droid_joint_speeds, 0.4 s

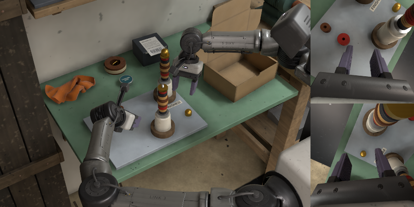R joints 97 5 -99 58 -61 82 -77, 604 46 971, -20 27 -94, 80 60 0, 53. L joints 78 51 -85 85 -67 48 -44, 633 244 902, 30 -64 -70, -91 -42 0, 39. Torso joints 487. Base. Camera -318 708 1989, 62 -37 -69, -52 -85 -1

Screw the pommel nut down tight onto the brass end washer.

[-0.10, -0.06, -0.19, 0.04, -0.49, 0.00, -1.12, 0.44, 0.00, 0.00, 0.00, 0.00, 0.00, 0.00, 0.00, 0.58, 0.000, 0.000, 0.000, 0.000]
